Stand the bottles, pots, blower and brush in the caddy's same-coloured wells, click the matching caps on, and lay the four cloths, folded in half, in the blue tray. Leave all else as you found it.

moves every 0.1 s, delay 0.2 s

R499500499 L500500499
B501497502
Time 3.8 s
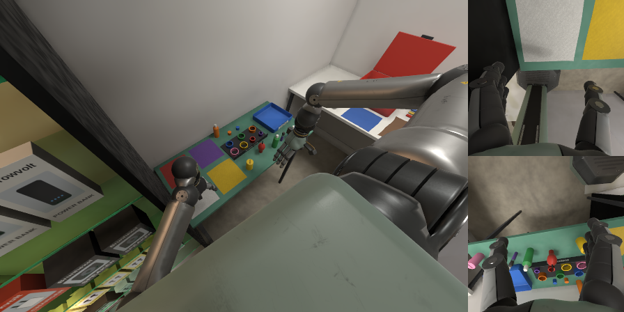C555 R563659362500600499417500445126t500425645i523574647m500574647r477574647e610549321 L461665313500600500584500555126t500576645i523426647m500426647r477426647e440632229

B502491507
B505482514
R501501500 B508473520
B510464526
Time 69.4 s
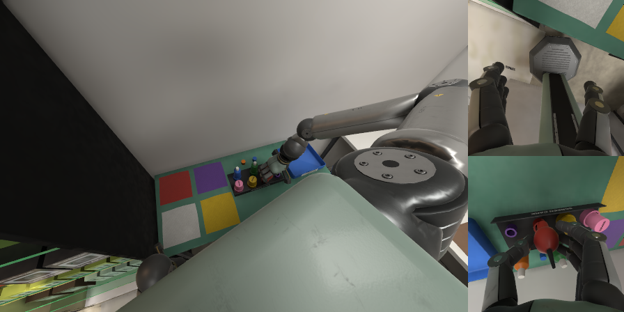C555 R539675345478597505407481468038t500472645i523525646m500528646r477525646e609557323 L451675251500600500584500555126t500576645i523426647m500426647r477426647e419626168

R499509503
R499506500e499499502
Re499498501
hold
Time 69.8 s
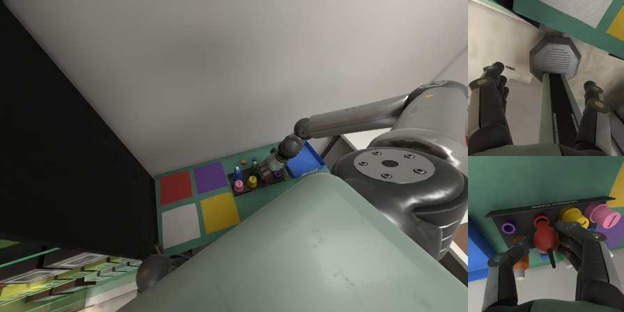C555 R538678350478597506407481468039t500472645i523525646m500528647r477525646e607559325 L451675251500600500584500555126t500576645i523426647m500426647r477426647e419626168

hold
R498502500500500499500
R497504501500500498500
R497507501
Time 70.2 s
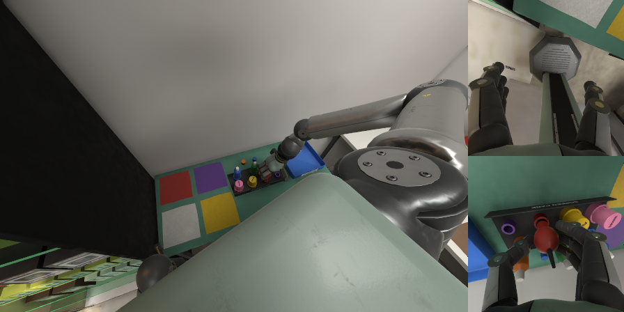C555 R538679350478597506407481467039t500472645i523525646m500528647r477525646e606559326 L451675251500600500584500555126t500576645i523426647m500426647r477426647e419626168

R498509500
R499510500
R499509500
R499509500
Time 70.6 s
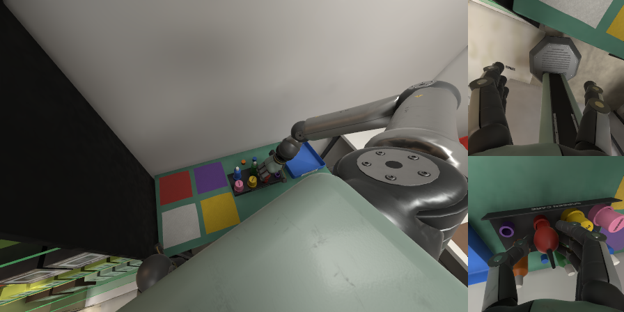C555 R538682350479598506407482467039t500472645i523525646m500528647r477525646e604561328 L451675251500600500584500555126t500576645i523426647m500426647r477426647e419626168

R498508500
R499505500
R499502500
hold
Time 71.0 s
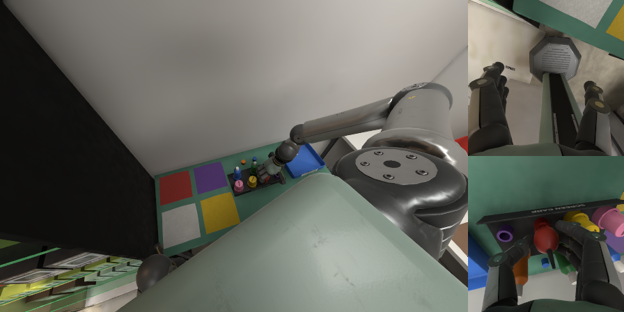C555 R538685350479598506407482468039t500472645i523525646m500528647r477525646e603562329 L451675251500600500584500555126t500576645i523426647m500426647r477426647e419626168

hold
Rt500501500m500499500
Rt500501500m500499500
Rt500499500i500501500m500501500r500501500
Rm500501500
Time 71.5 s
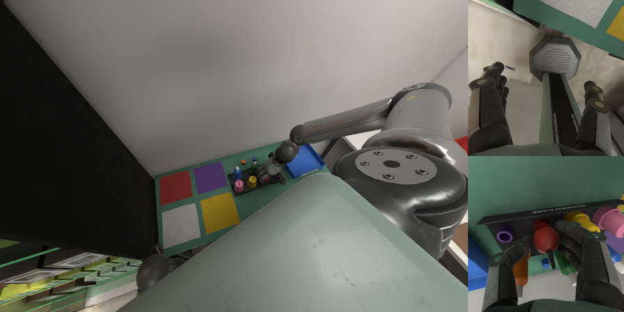C555 R538686350479598506407482467039t500472645i523525646m500528647r477525646e603563329 L451675251500600500584500555126t500576645i523426647m500426647r477426647e419626168

Rt500498500i500502500m500502500r500502500
Rt500498500i500502500r500502500
Rt500495500i500506500m500505500r500506500
Rt500494500i500508500m500506500r500508500
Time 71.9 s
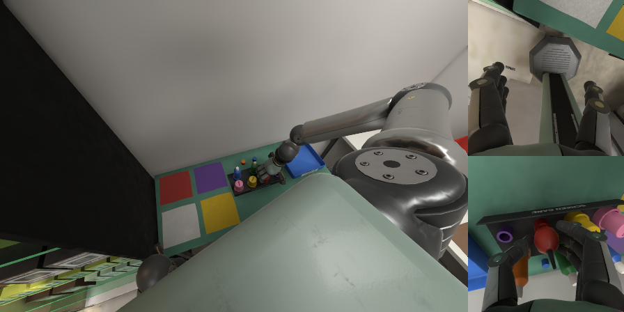C555 R538686350479598506407482467041t500471645i523526647m500530647r477526647e603563329 L451675251500600500584500555126t500576645i523426647m500426647r477426647e419626168

Rm500504500
hold
hold
hold
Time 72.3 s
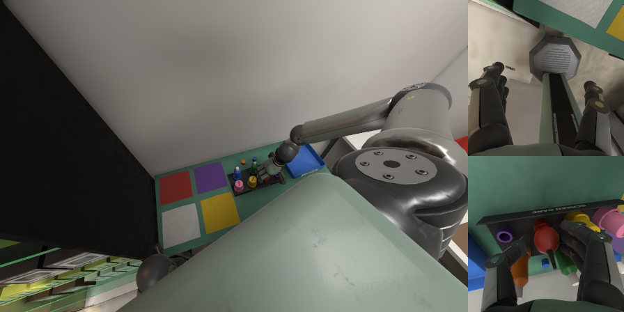C555 R538686350479598506407482467050t500466645i523532647m500534647r477532647e603563329 L451675251500600500584500555126t500576645i523426647m500426647r477426647e419626168

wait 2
R499494500
R499486500
R499478501
R498473500t500502500i500498500m500498500r500498500
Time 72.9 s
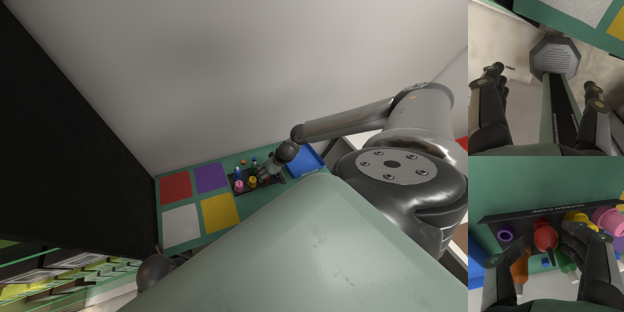C555 R538684350479598506407482468052t500465645i523534647m500534647r477534647e603562329 L451675251500600500584500555126t500576645i523426647m500426647r477426647e419626168

R499468499t500505500i500495500m500495500r500495500
R503465498
R516473494499500499500t500506500i500495500m500495500r500495500
R530485490t500506500i500495500m500494500r500495500
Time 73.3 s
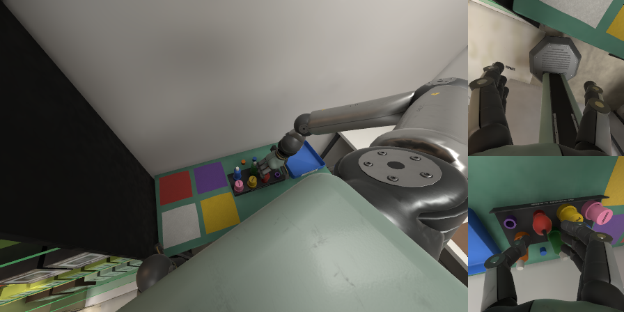C555 R538673350479598506407482467049t500466645i523533647m500533647r477533647e608557325 L451675251500600500584500555126t500576645i523426647m500426647r477426647e419626168

R539495487500500498500t500502500i500499500m500498500r500499500
R542501486t500506498i500497499m500497499r500497499e521487467 Le498501502
R543503486500500498500t500502500i500498500m500498500r500498500e519488466
R542503487500501498500t500504499m500498499
